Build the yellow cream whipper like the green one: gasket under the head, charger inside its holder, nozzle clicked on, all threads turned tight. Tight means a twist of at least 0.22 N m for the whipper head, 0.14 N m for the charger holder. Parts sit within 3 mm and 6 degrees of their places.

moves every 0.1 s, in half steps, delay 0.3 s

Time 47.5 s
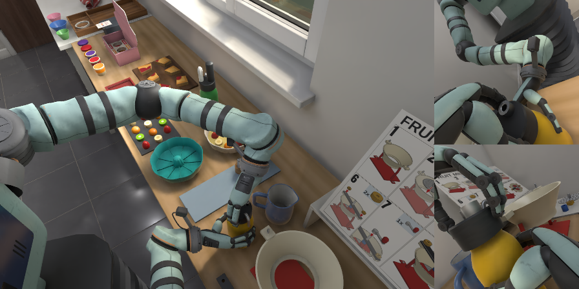C550 R505675330566525571574500432061t513504604i518577605m504578605e467640248 L505656329500600499554501584054t513495605i518428605m504428605e452607378

L497498500
L499498499500500500500
hold
hold
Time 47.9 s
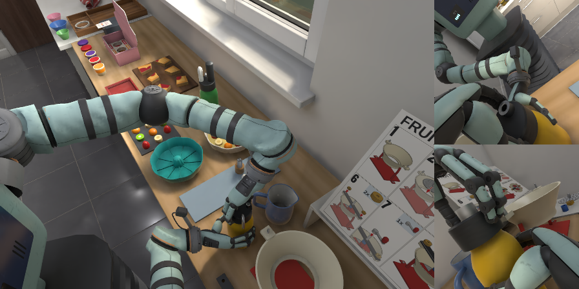C550 R505675330566524571574500432061t513504604i518577605m504578605e467640248 L504656329500600500572500569054t513495605i518428605m504428605e457606371

L499496499t501492500i500505500m500502500
L497494500t501500500i500501500m500501500
L497490500500498500500t500501500i500499500m500499500
L497482497500492500500t500502500i500498500m500498500
L497464497500480500500t500502500i500498500m500498500
L497454497500462500500t500502500i500497500m500497500
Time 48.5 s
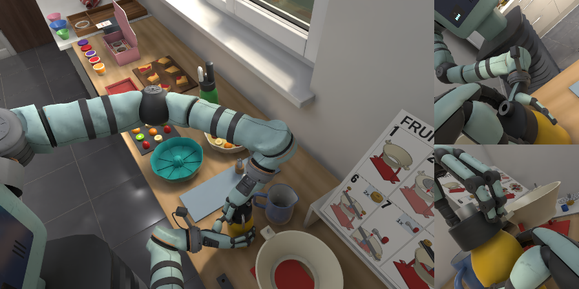C550 R505675330566525571574500432061t513504604i518577605m504578605e467640248 L505656329500600500572500569055t513496605i518428605m503428605e457606371

L497464497500434500500t500504500i500494500m500494500
L499482499500408500500m500494500e449498566
L499492499500396500500e441496568
L499496499500392500500
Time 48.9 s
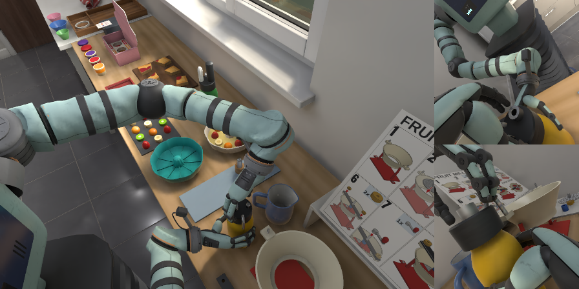C550 R505675330565525572574500433061t513504604i518577605m504578605e467640248 L505649329500600500560500580060t513498605i518425605m503426605e455603375

L500498497499392499500
L499498496499392499500
L499498496499392499500
L499498496500392500500
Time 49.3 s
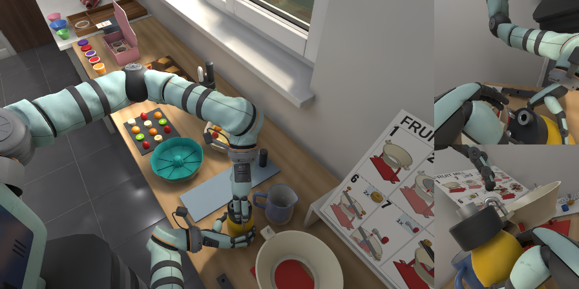C550 R505675330565525572574500433061t513504604i518577605m504578605e467639248 L505647329499600501499499600068t513501605i518420605m503420605e443601390

L497502494499392501500
L500508497499392499500
L501514499500390497500
L501520499501390499500
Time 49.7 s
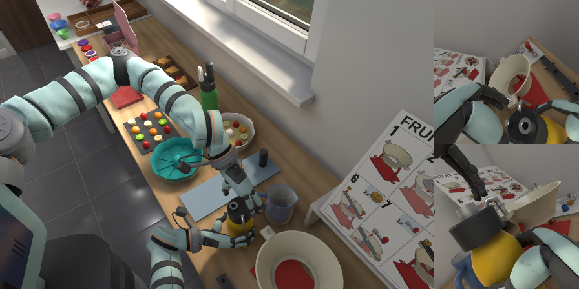C550 R505675330565524572574500433061t513504604i518577605m504578605e467639248 L505648329499600501425499566069t513502605i518420605m503420605e437594396

L501528499503390500500
L499530499503398500500
L497516497503438500500
L499502499503480500500
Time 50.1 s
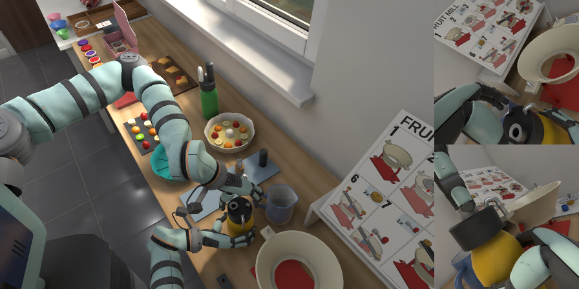C550 R505675330565524572574500432061t513504604i518577605m504578605e467639248 L505651329499600499402499479069t513502605i518420605m503420605e445596389

hold
hold
Lt500498500i500504500m500503500
Lt500496500i500506500m500505500
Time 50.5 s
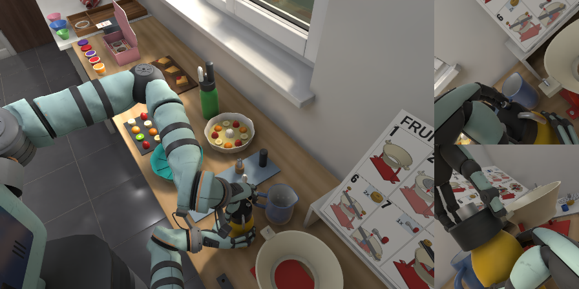C550 R505675330565524572574500433061t513504604i518577605m504578605e467639248 L505655329500600499423499436069t513502605i518420605m503420605e453596379

Li500506500
Lt500496500i500506500m500505500
Lt500496500i500506500m500505500
Lt500501500i500506500m500505500
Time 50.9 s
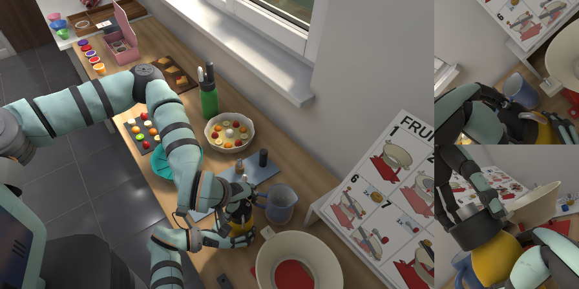C550 R505675330565524572574500433061t513504604i518577605m504578605e467639248 L505655329500600500423500436064t513500605i518423605m503422605e453596379

Li500501500m500505500
Lm500505500
Lt500496500i499503500m500500499
Lt500489500i499506500m500501499
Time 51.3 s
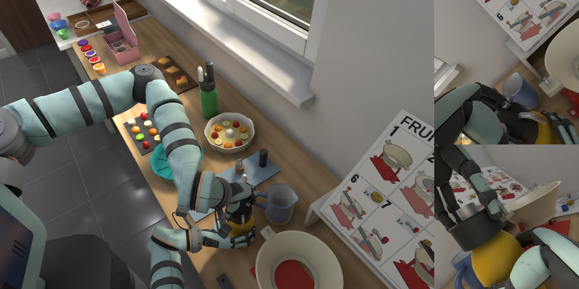C550 R505675330565524572574500432061t513504604i518577605m504578605e467639248 L505655329500600500423500436056t513497605i518429605m503428605e453596379

Lt500484500i499509500m500503500
Lt500486500i500510500m500504500
L497496497500506500500i500511499m500506499
L497498497500544500500
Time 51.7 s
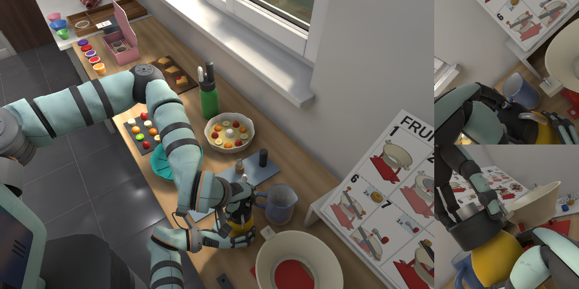C550 R505675330565524572574500433061t513504604i518577605m504578605e467639248 L505655329500600500423500436055t513497605i518429605m503429605e453596379

L497498497500584500500m500505499
L494498497499602501500t500486499
L494498497500608500500e444498554
L496498498500610500500
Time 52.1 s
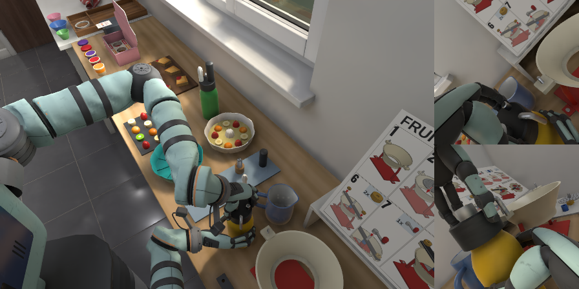C550 R505675330565524572574500432061t513504604i518577605m504578605e467639248 L505656329499600500410499456054t513496605i518430605m503430605e451598382

L496500498499608501500
L497498497499604501500
L499498499499600499500
L499498501499602499500
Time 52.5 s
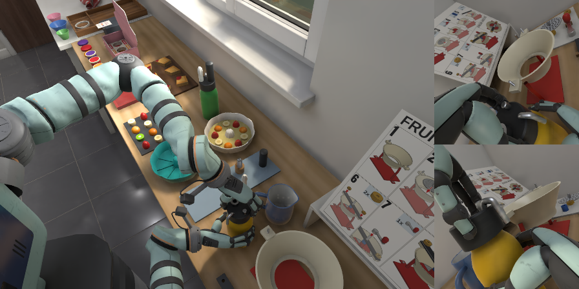C550 R505675330566525571574500432061t513504604i518576605m504578605e467640248 L505656329498600501403498525054t513496605i518430605m503429605e440598393

L497498500499606501500
L497498500499608501500t498488500
L497498500499608501500
L497498500500606500500
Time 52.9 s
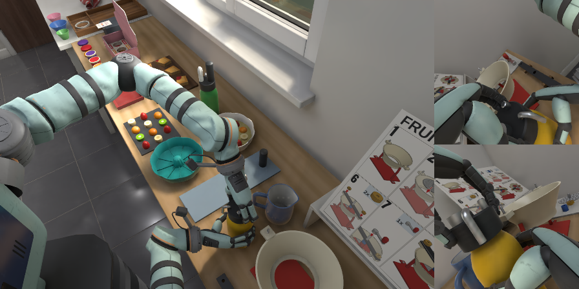C550 R505675330566524571574500432061t513504604i518576605m504578605e467640248 L505656329499600502449498586054t514495605i518429605m503429605e439598394

L499498499501604501500
L499498499503588500500
L499496499501566499500
L497496500503538500500
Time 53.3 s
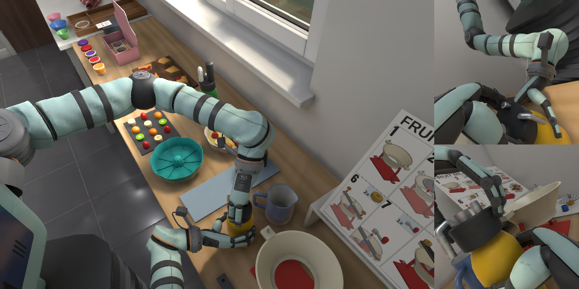C550 R505675330566525571574500432061t513504604i518576605m504578605e467640248 L504656329500600500538500593054t512496605i518430605m503429605e449604383

hold
Lt501487500
hold
Lt501489500i500508500m500504500
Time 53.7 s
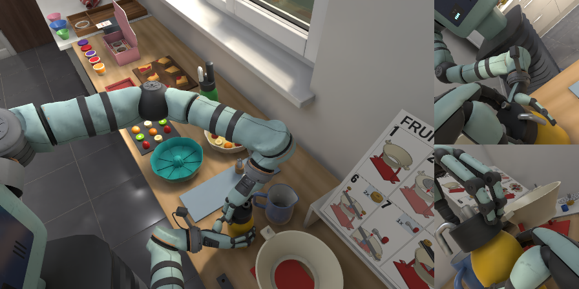C550 R505675330566525571574500432061t513504604i518576605m504578605e467640248 L504656329500600501572499569054t512496605i518430605m503429605e457603372

L499496499500500500500t500496500i500503500m500502500
L499494499t500501500i500499500m500499500
L499492499500498500500i500499500m500499500
L497488497501494499500t500502500i500498500m500498500
L497470497501480499500t500502500i500498500m500498500
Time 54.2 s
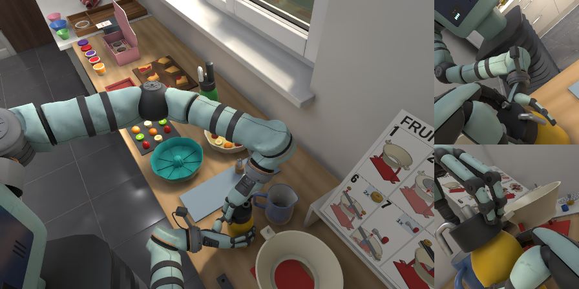C550 R505675330565525571574500432061t513504604i518576605m504578605e467640248 L504656330500600501572499569054t512496605i518429605m503429605e458603372

L497454497500462500500t500505500i500494500m500494500
L497462497500434500500i500493500m500494500e465480551
L497478497500410500500t500502500e451486564
L499488499499398499500e442492567
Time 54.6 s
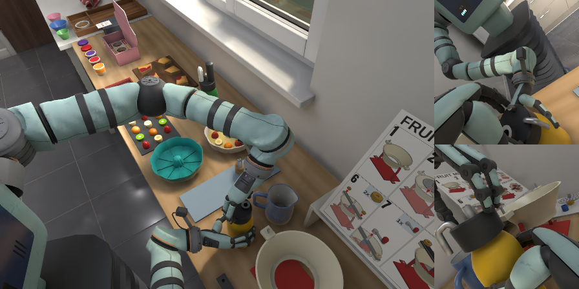C550 R505675330565525572574500433061t513504604i518576605m504578605e467640248 L504651329500600501564499577060t512499605i518426605m503426605e457601374

L499496499499394499500e442486561
L499498496499392499500
L499500496500392500500t501500500
L499498496500394497500
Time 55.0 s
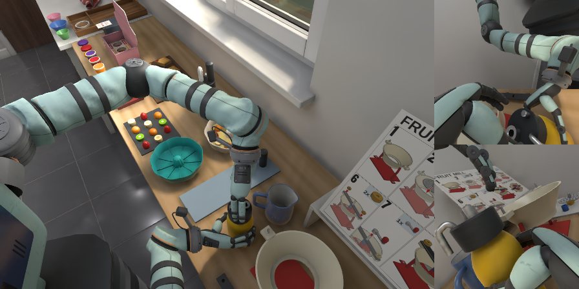C550 R505675330565525572574500433061t513504604i518576605m504578605e467639248 L504647329500600502500498600069t512502605i518420605m503421605e447598387

L499498496500398497500
L497502494499398499500
L500506497499396499500
Rt504543490m500484497 L503512497500394497500
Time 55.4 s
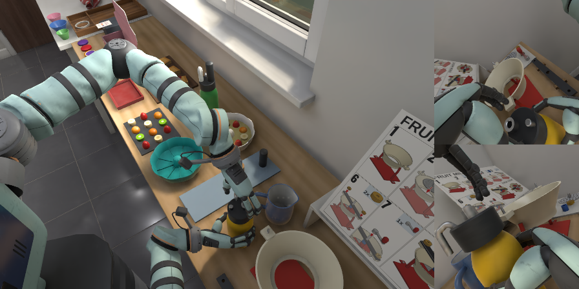C550 R505675330565524572574500433061t513504604i518576605m504578605e467640248 L504648329499600502434498575069t513502605i518420605m503420605e438589395

L501520499500392497500
L501526499500392497500
L501530499501394499500
L500520500504424499500
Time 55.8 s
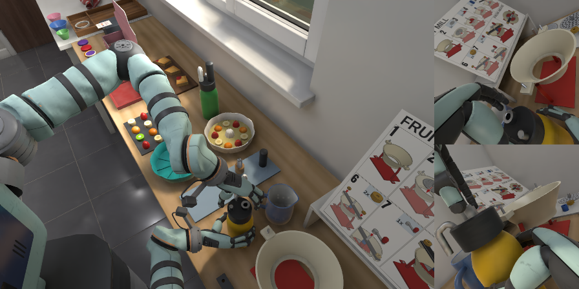C550 R505675330565524572574500432061t513504604i518576605m504578605e467640248 L505651329499600500400499495069t513502605i518420605m503420605e443588391

L499506499504468499500
hold
hold
hold
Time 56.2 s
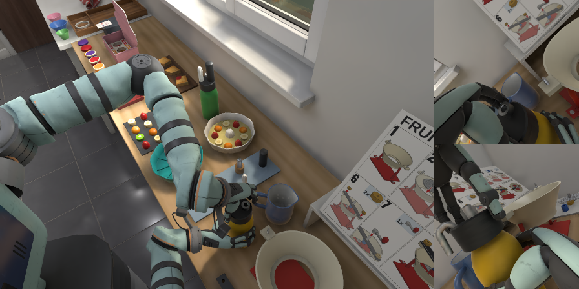C550 R505675330565524572574500432061t513504604i518576605m504578605e467640248 L505656329501600500423500437069t513502605i518420605m503420605e454590379

hold
Lt500497500i500504500m501504500
Lt500496500i500505500m501505500
Lt500496500i500505500m500505500
Lt500496500i500505500m500505500
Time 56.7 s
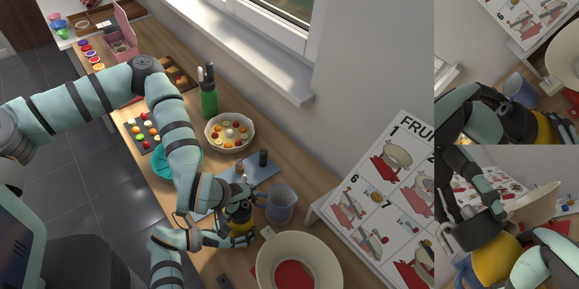C550 R505675330565524572574500432061t513504604i518576605m504578605e467640248 L505656329501600500423500436069t513502605i518420605m503421605e455590378

Lt500496500i500505500m500505500
Lt500499500i500505500m500505500
Li500501500m500501500
Lt500494500i500503500m500501500
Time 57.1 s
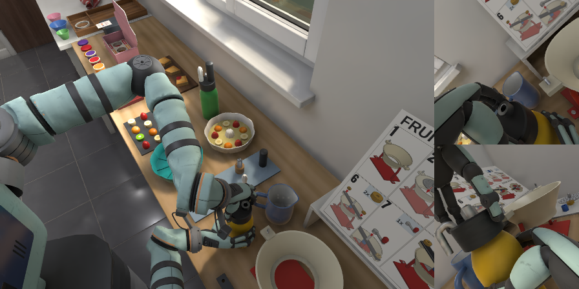C550 R505675330565524572574500432061t513504604i518576605m504578605e467640248 L505656329500600500423500436058t513497605i518426605m503427605e455590378

Lt500488500i499506500m500502500
Lt500485500i499509500m500504500
L497496497500512500500
L497498497500554500500t501485499i500510499m500506499
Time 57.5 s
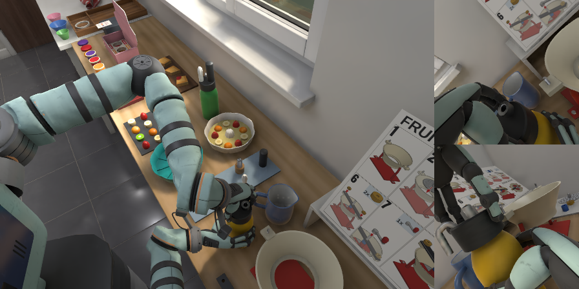C550 R505675330565524572574500432061t513504604i518576605m504578605e467640248 L505656329500600500423500436056t513497605i518428605m504428605e455590378

L497498497499590501500
L496498498500604500500t500486499e441508563
L496498498500608500500
L497498497500608500500
